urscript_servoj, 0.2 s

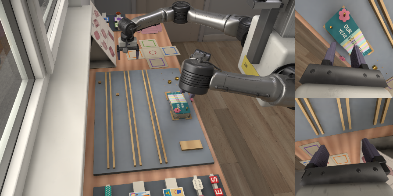R joints 87 44 -90 75 -91 88 -62, 626 -332 114, 0 0 -100, 100 5 0, 88. L joints 102 2 -109 120 84 -89 -20, 353 -25 100, 27 25 -93, 68 -73 0, 41. Torso joints 296. Base. Camera 638 891 894, -8 -74 -66, -100 8 3
servoj([1.5219, 0.7661, -1.5645, 1.3013, -1.5925, 1.5379, -1.0873]) # right
rq_move(16) # right
servoj([1.7747, 0.0344, -1.8983, 2.0931, 1.4601, -1.5490, -0.3404]) # left
rq_move(144) # left
set_torso([0.296])
set_base([0.000, 0.000, 0.0000])

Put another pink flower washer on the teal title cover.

servoj([1.5225, 0.7661, -1.5649, 1.3018, -1.5943, 1.5372, -1.0864]) # right
servoj([1.8212, -0.1039, -1.9370, 2.1595, 1.3165, -1.5803, -0.4525]) # left
set_base([0.000, 0.000, -0.0002])
